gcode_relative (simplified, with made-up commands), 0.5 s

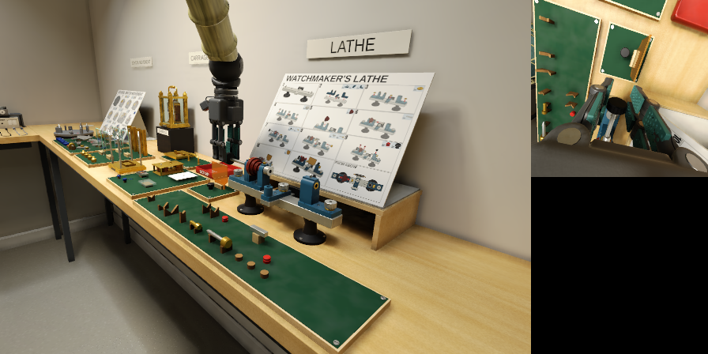R 855 106 123, 0 1 -100, 100 -9 0, 31. Base. Camera 312 -523 305, 72 63 -29, 67 -74 3

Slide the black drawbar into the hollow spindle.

G91 G1 X-0.7 Y-7.0 Z0.5 A0.0 B0.0 C0.0 S0.9
